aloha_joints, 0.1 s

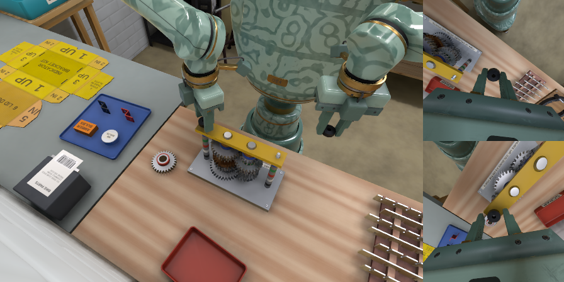R joints 107 28 -110 112 -110 86 -87, 404 -92 182, 0 0 -100, 59 81 0, 41. L joints 115 46 -113 137 119 -88 135, 318 168 205, 1 -1 -100, -36 93 -1, 27. Torso joints 389. Base. Camera 726 119 625, -50 -30 -81, -49 87 -2
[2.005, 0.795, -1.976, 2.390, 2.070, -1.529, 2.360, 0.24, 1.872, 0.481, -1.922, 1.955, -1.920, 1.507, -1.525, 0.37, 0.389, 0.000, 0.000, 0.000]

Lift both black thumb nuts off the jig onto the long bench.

[1.894, 0.831, -2.011, 2.426, 1.922, -1.521, 2.233, 0.01, 1.843, 0.486, -1.893, 1.950, -1.951, 1.539, -1.181, 0.37, 0.389, 0.000, 0.000, 0.000]
